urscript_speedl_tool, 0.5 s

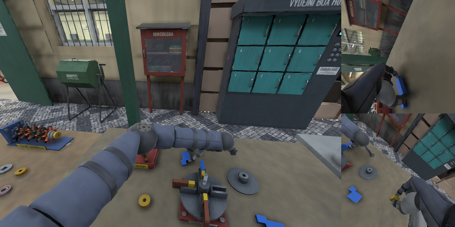R 447 289 173, 0 100 0, 14 0 99, 0, tips 17 37 124, 17 58 125, 7 45 63, -10 43 56, -22 42 51. L 90 503 480, -57 81 -8, 13 0 -99, 31, tips 16 -15 124, 17 -79 126, 6 -43 67, -10 -40 59, -21 -40 54. Base. Camera 1343, 0 48 88, 100 0 0

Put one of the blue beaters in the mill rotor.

speedl(in_tool([0.000, 0.000, 0.000, 0.00, 0.00, 0.00]), a=5) # right
rq_move(255) # right
set_thumb([0.000, 0.000, 0.000]) # right
set_index([0.000, 0.000, 0.000]) # right
set_middle([0.000, 0.000, 0.000]) # right
set_ring([0.000, 0.000, 0.000]) # right
set_little([0.000, 0.000, 0.000]) # right
speedl(in_tool([-0.113, 0.040, -0.184, 0.17, 0.28, 0.28]), a=5) # left
rq_move(212) # left
set_thumb([0.000, 0.000, 0.000]) # left
set_index([0.000, 0.000, 0.000]) # left
set_middle([0.000, 0.000, -0.006]) # left
set_ring([0.000, -0.002, -0.003]) # left
set_little([-0.001, -0.002, -0.004]) # left
set_base([0.000, 0.000, 0.000])
